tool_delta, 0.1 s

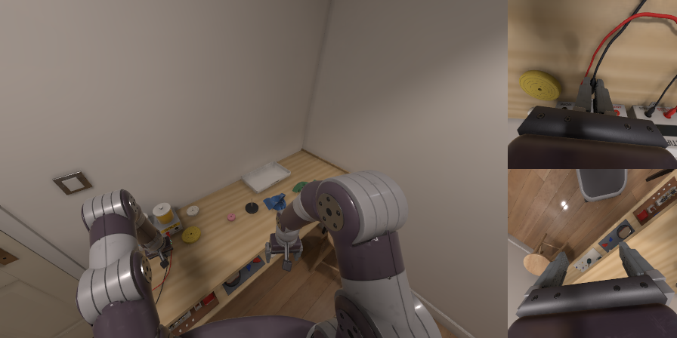R 104 638 304, 0 100 0, -100 0 -7, 94. L -412 797 393, -11 97 20, -88 0 -48, 11. Base. Camera 859, 0 60 80, 100 0 0

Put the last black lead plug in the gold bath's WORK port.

R501500500500500500500 L473478499500499497489 B500500500
